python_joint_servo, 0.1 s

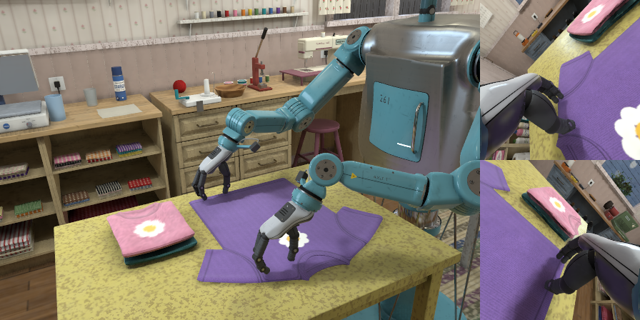R joints 45 17 -32 79 17 -70 25, 622 -183 29, 0 0 -100, 100 5 0, 51, tips 15 14 124, 21 80 125, 4 80 125. L joints 48 24 -44 84 19 -72 41, 605 181 29, 0 0 -100, -100 -5 0, 52, tips 15 -14 124, 21 -80 125, 4 -80 125. Torso joints 299. Base. Camera 921 782 547, -34 -86 -38, -92 39 -5
right.servo_j([0.792, 0.298, -0.558, 1.376, 0.303, -1.229, 0.436])
right.gripper.move(0.051)
right.move_thumb(0.015, 0.014, 0.124)
right.move_index(0.021, 0.080, 0.125)
right.move_middle(0.004, 0.080, 0.125)
left.servo_j([0.835, 0.411, -0.765, 1.473, 0.328, -1.260, 0.720])
left.gripper.move(0.052)
left.move_thumb(0.015, -0.014, 0.124)
left.move_index(0.021, -0.080, 0.125)
left.move_middle(0.004, -0.080, 0.125)
torso.move(0.299)
base.move(0.000, 0.000, 0.000)

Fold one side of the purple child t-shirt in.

right.servo_j([0.781, 0.298, -0.559, 1.371, 0.296, -1.207, 0.439])
right.gripper.move(0.052)
right.move_thumb(0.015, 0.013, 0.124)
left.servo_j([0.828, 0.403, -0.770, 1.467, 0.316, -1.252, 0.727])
left.move_thumb(0.015, -0.013, 0.124)
